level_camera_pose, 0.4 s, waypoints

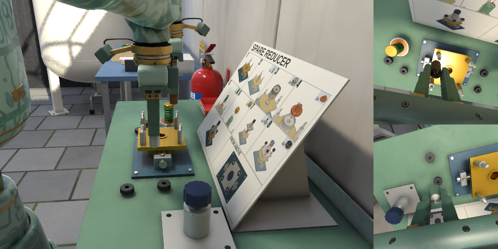R -59 221 523, 0 100 -1, -12 1 99, 19. L -30 201 724, 6 100 1, 13 0 -99, 19. Base. Camera 1225, 1 38 92, 100 -2 0
R485555381500600499488501599019 L492550431506600501513500401019 B500500500

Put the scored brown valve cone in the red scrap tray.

R485556411500600500488500599000 L508559463511599502513501401000
